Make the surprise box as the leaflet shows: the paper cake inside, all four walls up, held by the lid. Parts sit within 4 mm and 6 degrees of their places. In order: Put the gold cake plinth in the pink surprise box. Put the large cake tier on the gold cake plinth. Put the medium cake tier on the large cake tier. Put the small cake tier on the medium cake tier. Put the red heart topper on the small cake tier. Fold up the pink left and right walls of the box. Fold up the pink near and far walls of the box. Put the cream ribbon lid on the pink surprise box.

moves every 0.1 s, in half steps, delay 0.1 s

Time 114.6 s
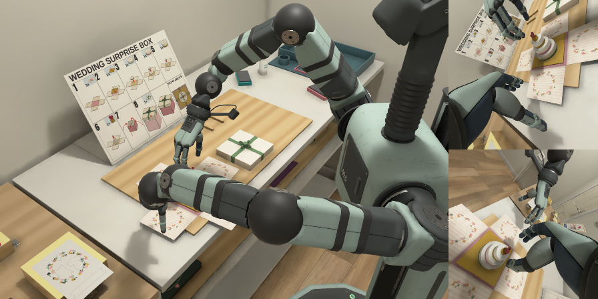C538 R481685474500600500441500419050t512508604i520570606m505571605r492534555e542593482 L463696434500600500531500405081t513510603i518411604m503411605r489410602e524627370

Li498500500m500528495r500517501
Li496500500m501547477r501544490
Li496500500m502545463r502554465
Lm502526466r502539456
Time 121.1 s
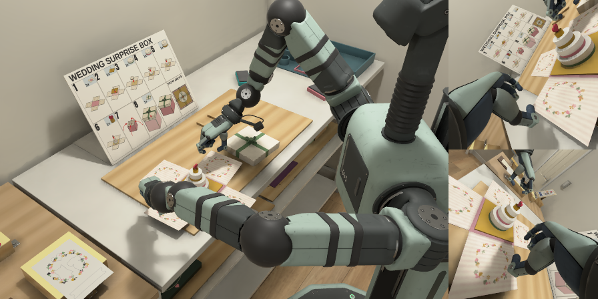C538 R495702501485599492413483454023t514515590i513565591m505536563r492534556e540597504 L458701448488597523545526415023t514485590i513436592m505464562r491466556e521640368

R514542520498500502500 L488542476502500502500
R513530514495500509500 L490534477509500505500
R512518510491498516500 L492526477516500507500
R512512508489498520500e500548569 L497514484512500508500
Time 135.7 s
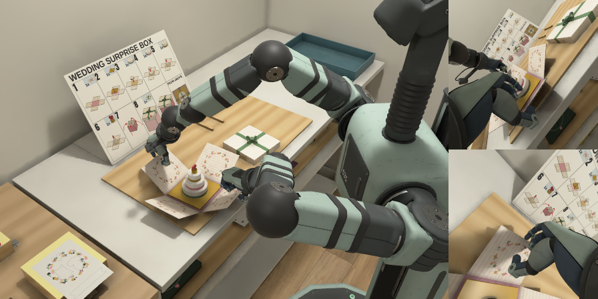C538 R459702490507599490438512578022t513514590i514562591m505536563r492534556e530608469 L507701461482597519566526429024t513486591i513436592m505463563r491466556e523628374

R504494497500500500500i499502500 L498496500
R491514506i499504501 L513516492t500501500
R480534514 L526534485
R476542514 L526542485
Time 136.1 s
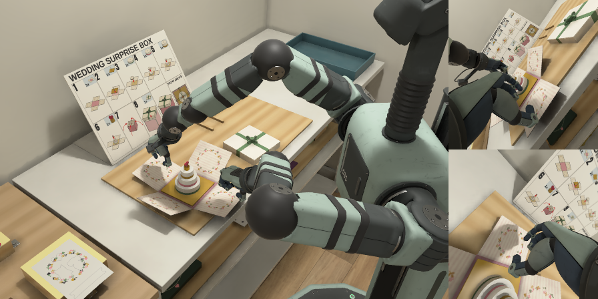C538 R458704491507599490438512578023t513515590i514563591m505536563r492534556e530609469 L509702461482597519566526429023t513485591i513436592m505463563r491466556e523628374

R480538514i500501500 L522542488
R482522511 L522536488507500507500
R483504509500500502500 L522526488514500512500
R480488500507500507500 L514512489510498510500
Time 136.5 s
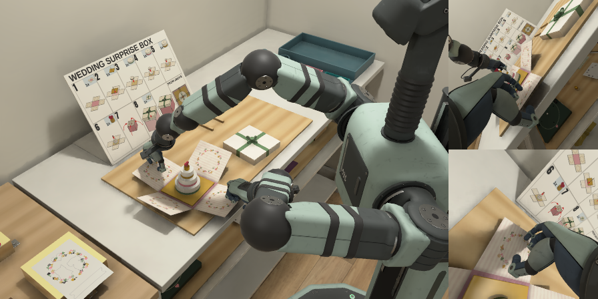C538 R453710494507599490439512578023t513515590i513564591m505536563r492534556e525616471 L513711458479595522565530430024t513486591i513436592m505463563r491466556e521635373

R476482492514500512500
R482486493
R495494497505500503500 L502500502
hold
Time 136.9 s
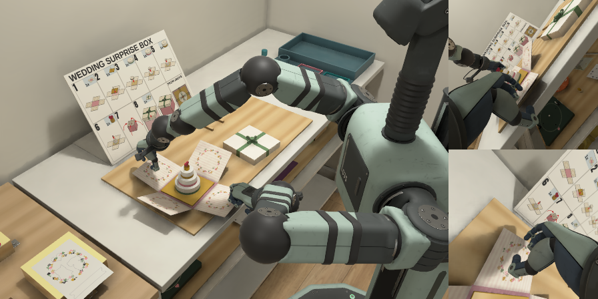C538 R449708493502600497438504578023t513515590i513565591m505536563r492534556e524618468 L514712457476594524565534432024t513486591i513436592m505463563r491466556e521639370

hold
hold
R502498500
hold
hold
L504498499
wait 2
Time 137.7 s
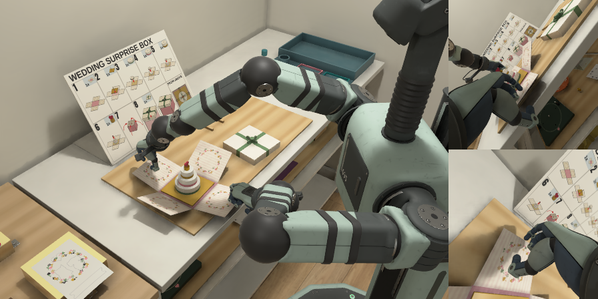C538 R449708493502600497438503578023t513515590i513565591m505536563r492534556e524618468 L514712457476594524565534432024t513486591i513436592m505463563r491466556e521639370

hold
Rt503501501i500503501
Rt522513504i500516505m500500512r500499505
Rt539530498i501536502m498524538r499505526
Rt541547485i505545495m498568538r496539544
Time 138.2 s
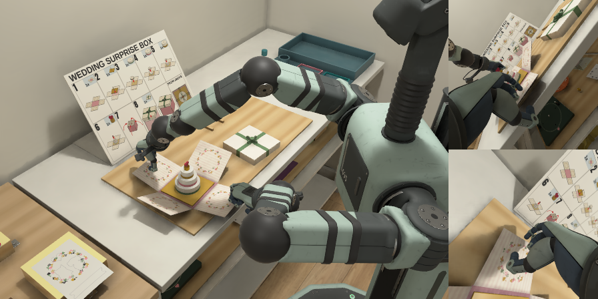C538 R449708493502600497438504578022t532524594i513580597m505537577r491532563e524618468 L514712457476594524565534432024t513486591i513436592m505463563r491466556e521639370

Rt523555473i506537488m499586514r494583525
Rt499549470i507519490m501569490r495579506
Ri505508493r496551486
Rt490514491i503501499m500509493
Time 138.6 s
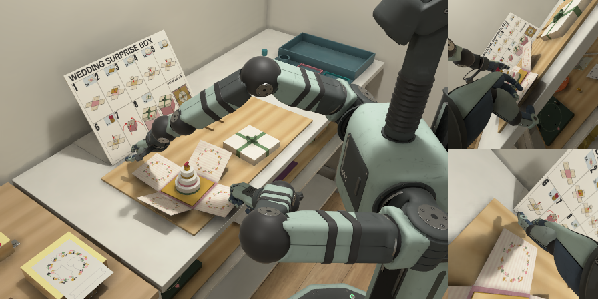C538 R449708493502600497438504578025t554582564i520616585m504622592r486613590e524618468 L514712457476594524565534432024t513486591i513436592m505463563r491466556e521639370

Rt495505497i501487507m500494504r500500499
Rt501498502i499468510m500474511r501484508
Rt502497503i498460504m500458507r503465508
Rt504495505i498465496m500458498r503459500
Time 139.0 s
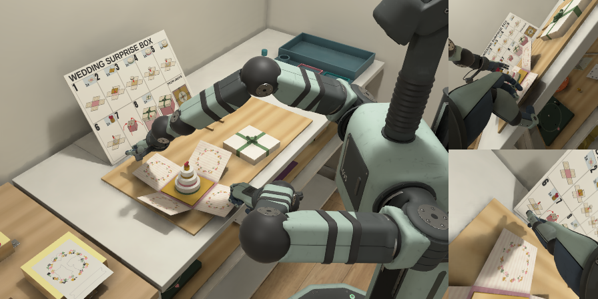C538 R449708493502600497438503578004t550586563i521596594m504608599r486607593e524618468 L514712457476594524565534432024t513486591i513436592m505463563r491466556e521639370

Rt504496503i499480494m500473494r502466494
hold
Ri500497499m500495498
hold
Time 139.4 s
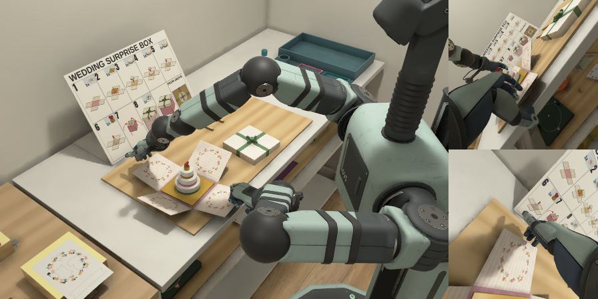C538 R449708493502600497438503578000t554581567i519569588m504573595r489567589e524618468 L514712457476594524565534432024t513486591i513436592m505463563r491466556e521639370

R490512510
R468532526500502502500
R467546530500504500500 L491500506502502500500
R484542515 L470504515502504500500
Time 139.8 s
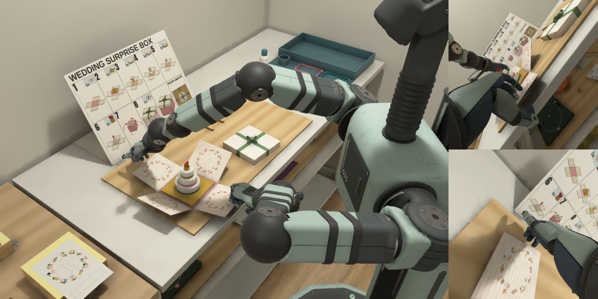C538 R444714497502600497439503579000t554581567i519568588m504571594r489566589e520626471 L513712458477594525564534431024t513486591i513436592m505463563r491466556e521639370

R504526499 L463506519502504500500
R516508489 L475504517e496518503
R522498488 L484502513
R520498488 L488498510
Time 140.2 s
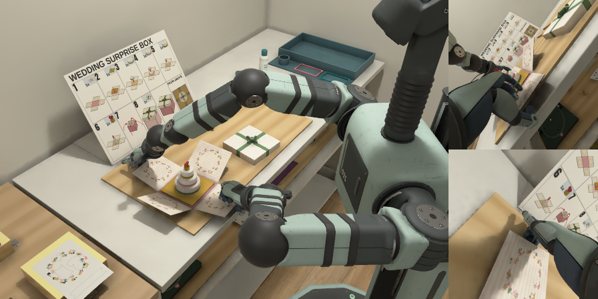C538 R446718496502600497439503579000t554581567i519568588m504571594r489566589e520627470 L507713461477594526563534430024t513486591i513436592m505463563r491466556e520642370

R515494491 L487490508
R511486494 L491482506
R513474494 L491472508
R519462491 L488462510498500498500
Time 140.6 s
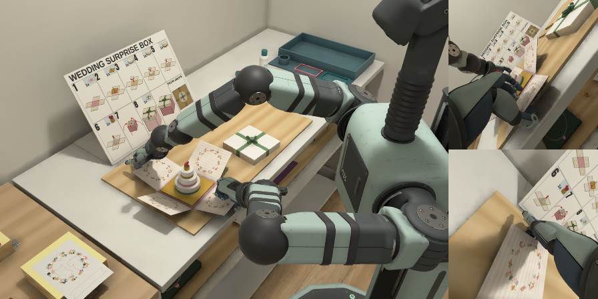C538 R448716495502600497439503580000t554581567i519568588m504571594r489566589e521624469 L505711463477594526563534431024t513486591i513436592m505463563r491466556e520641370

R526456487 L480458514495500495500
R532456484r500499500 L473458517493500493500
R535460480e524460498 L467464522491500494500
R537466477r500499499e521462506 L466468524493500495500
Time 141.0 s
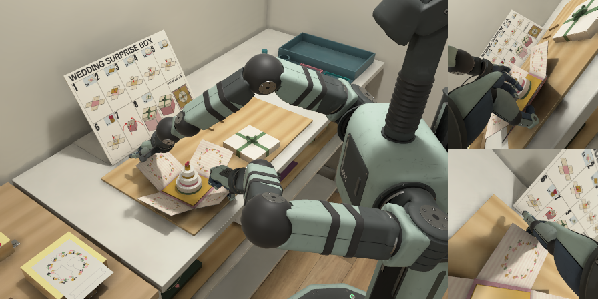C538 R454706491502600497439503579000t554581567i519568588m504571594r489566589e527614467 L499702466481596521564528429024t513486591i513436592m505463563r491466556e522632375

R541474477r500499499e522466508 L464476525495500497500
R542480476e519470507 L464482525
R535486480e513480504 L475490517
Rr500499500
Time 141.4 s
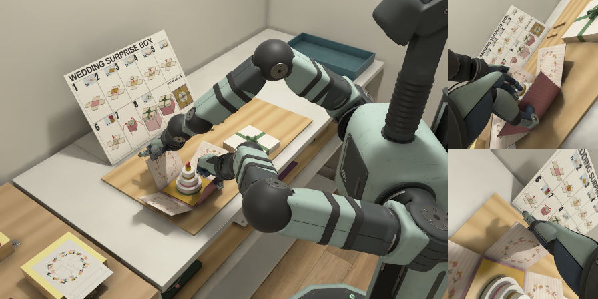C538 R461702487502600497439503579000t554581567i519568588m504571594r489566588e531607469 L491698471483597519565526428024t513486591i513436592m505463563r491466556e522630380

R494506503 L511504494
R471516517 L529516481
R460520525 L542520472502500502500
R458518526 L546518472505500503500t500499499
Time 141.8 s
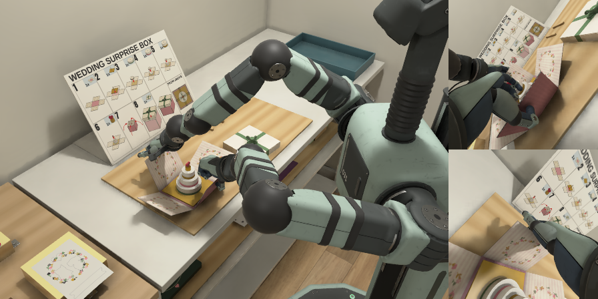C538 R456705489502600497439504579000t554581567i519568588m504571594r489565589e528611470 L496701468483596520565527429024t513486591i513436592m505463563r491466556e522631377

R462504525 L544504472505500505500e500510467
R462490525r500501500 L546492472
R471476519 L535480478502500502500t500500501
R488472510 L517472491500500500500t500501501
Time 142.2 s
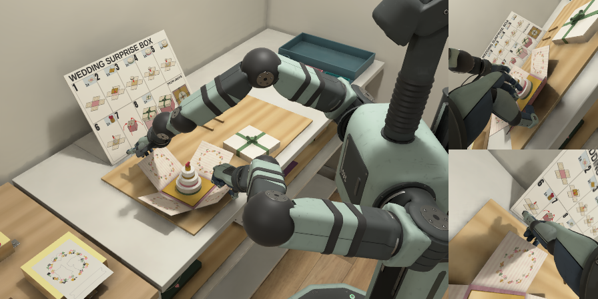C538 R448704494502600497439504579000t554581567i519568588m504571594r489566588e524616473 L504700463480595523564530429023t513485590i513436592m505463563r491466556e523630372

R498474502 L506476497498500498500
hold
R504496499 L502496500
hold
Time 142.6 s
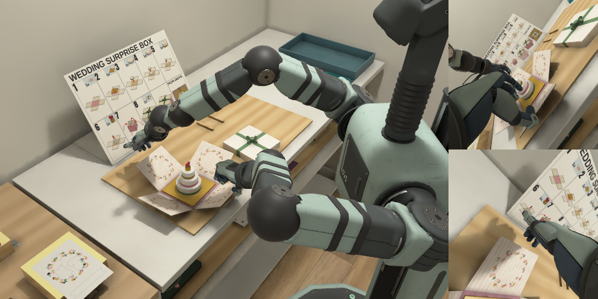C538 R448701495502600497439503579000t554581567i519568588m504571594r489566588e525614473 L505697463481596522564529429024t513486591i513436592m505463563r491466556e524628372

hold
Li500499501
Lt501503506i499494508
Lt501512512i499485512
Lt500519512i499479510
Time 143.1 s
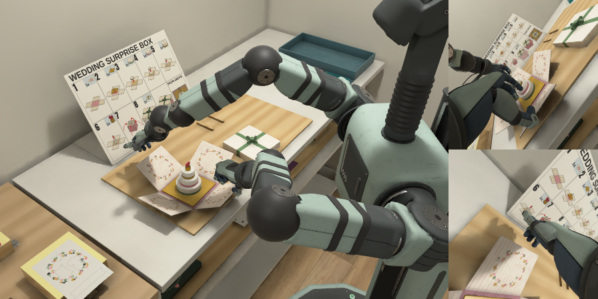C538 R448701495502600497439503579000t554581567i519568588m504571594r489566588e525614473 L505697463481596522564529429031t514490597i512429599m505463563r491466556e524628372

Lt499520507i501485505
Lt500513502
Lt500506500
Lt499503500i500498500
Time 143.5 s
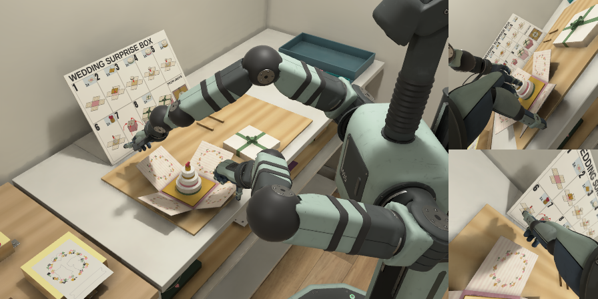C538 R448701495502600497439503579000t554581567i519568588m504571594r489566588e525614473 L504697463481596522564529429058t514509604i513414604m505463563r491466556e524628372

hold
Lt499501500
Rt501499501i500500501 Li500499500
Rt508489507i500503508m500502502r500498500
Rt509464523i500511515m501504505r500489496
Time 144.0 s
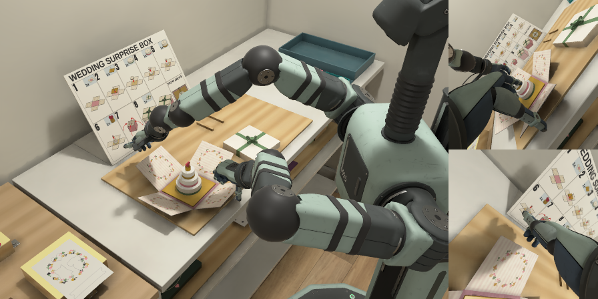C538 R448701495502600497439503579000t555580567i519568589m504571594r489566588e525614473 L504697463481596522564529429060t513510603i513411604m505463563r491466556e524628372

Rt492439535i501521514m501513510r501475484
Rt459423531m501514509r503471471
Rt451438518i500508502r502479473
Ri500499501r501491482
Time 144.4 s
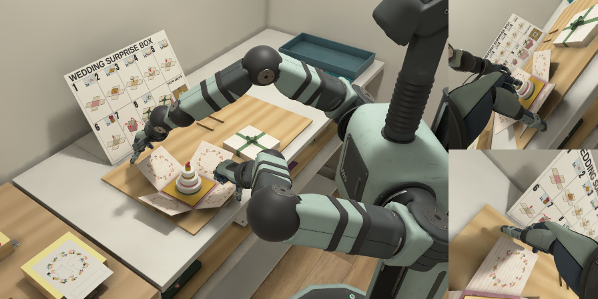C538 R448701495502600497439503579059t542515605i520589604m505585604r490539568e525614473 L504697463481596522564529429060t513511603i513412604m505463563r491466556e524628372

Rt483484497i500499500m500504501
Rt493493498i500501500r500499497
hold
hold
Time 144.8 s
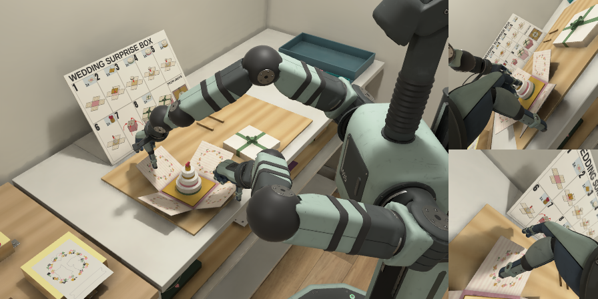C538 R448701495502600497439503579081t514490603i520587605m505590605r491534556e525614473 L504697463481596522564529429060t513511603i513412604m505463563r491466556e524628372

Rt499500500
R502492500t500502501i500498501m500498500 L502494500
R502470500t500505502i500494501m500495500 L499466496
R504446499t500508501i500491501m500491500 L496440491502498500500
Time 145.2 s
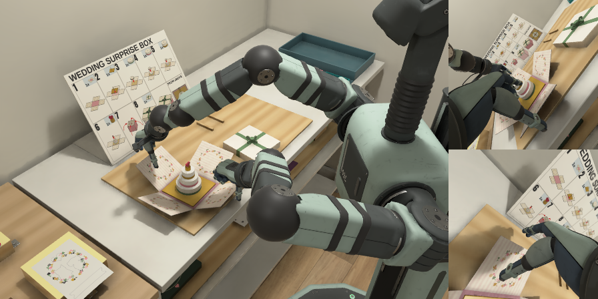C538 R448700495502600497439503579081t513490603i520587605m505589605r491534556e525614473 L504696463481596522564529429060t513511603i513412604m505463563r491466556e524627372

R515440503500498502500t500511501i500490500m500489500 L493448485511490494500
R526450508498494502500t500510500i500490499m500489500 L491472481522482486500
R537470516498488500500i500490499m500489500 L487492474527478483500
R549484524496480501500t500504499i500491500m500489500 L483498473529478483500e498542445
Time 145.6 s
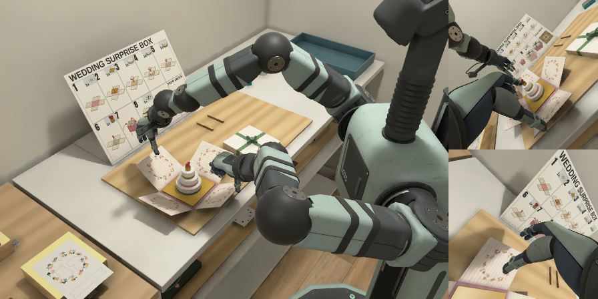C538 R451689496501600497437503577061t513502606i520574605m505577605r491534556e530607474 L502687460485594530572532438060t513511603i513412604m505463563r491466556e526623367

R560494528496478503500t499503498i500495500m500495500 L483500471527478483500e501544447
R564498531496478503500t499506499i500497500m500495500 L485500472527478483500
R566500531496478503500t500504500 L487500472527478483500
R566500529494476503500t500505500i500499500 L485500470527478483500
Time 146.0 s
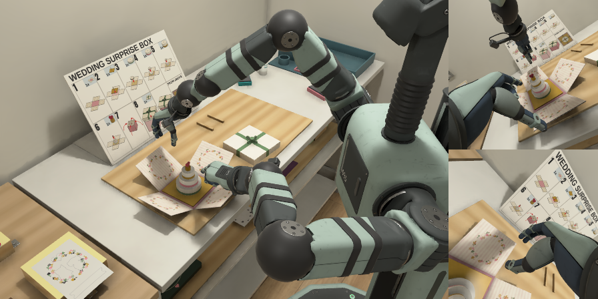C538 R463688501500600494425504567049t512507604i520567605m505568605r491534556e539596481 L499687454490588547584532457060t513511603i513412604m505463563r491466556e527631356

R566500529494476503500t500502500i500499500 L483500471527478483500
R564500529496478503500t500505500i500497500m500498500r500500498 L483502473528478485500
R564500531496478503500t500502500i501500500m501500500r501500500 L483502471528478485500
R564500529496476503500t500504500i500499500m500498500r500500499 L485500470527478483500
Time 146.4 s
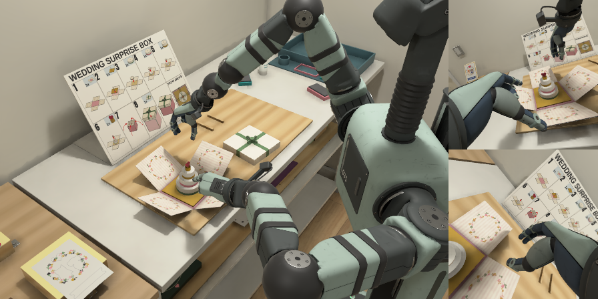C538 R478689508499600490414504551042t513512604i520565605m505566605r491534555e550588494 L494688448491577564594527481060t513511603i513412604m505463563r491466556e529640345

R564500529496476503500t500501500i500501500m500501500r500500501 L485500472527478483500
R566502529496478501500 L485502472527478483500
R566502529494478501500t500499500m500501500 L485502470527478483500
R564500529494476503500e546494551 L485502472527478483500
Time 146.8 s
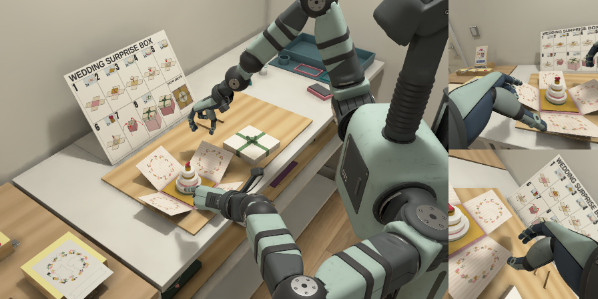C538 R491689514499599487407504536041t513513604i520566605m505567605r491534556e561585506 L491688442489564576599517500060t513511603i513412604m505463563r491466556e533645338

R564500529496476503500e538494530 L487504474528478485500
R564500527496478503500e531494517 L488508476528480485500
R566502527496478501500e524498512 L490518477524482486500
R566500527496476503500e515498505 L490530479518486489500
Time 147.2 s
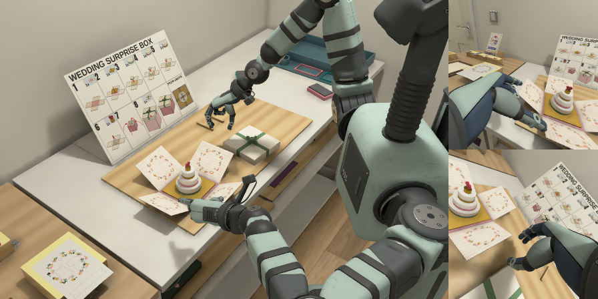C538 R504689519499599483402502520042t513512604i520566605m505567605r491534556e569584511 L488689437484550585598504517060t513511603i513412604m505463563r491466556e536652334

R564500529496476503500e507500507 L494556487511492494500
R562502528496476503500e504504513 L497576494
R557506524494476503500e504510524 L499580504
R551512523494478503500e497514529 L498570513
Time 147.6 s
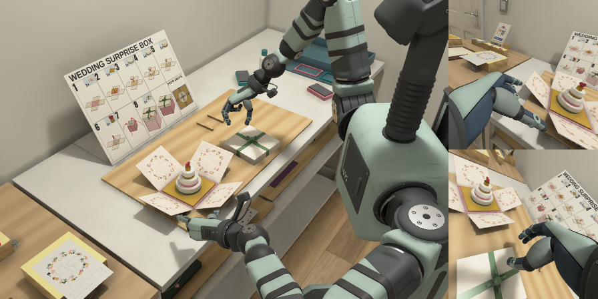C538 R516689524499598481400500505042t513512604i520566605m505567605r491534556e570584513 L486701436482547587598500521060t513511603i513412604m505463563r491466556e537660333

R544524521496486501500e483516529 L497542527
R535536516e468520528 L494514538
R526546510500498500500e457528530 L492502544
R518548507e455532530 L491498542
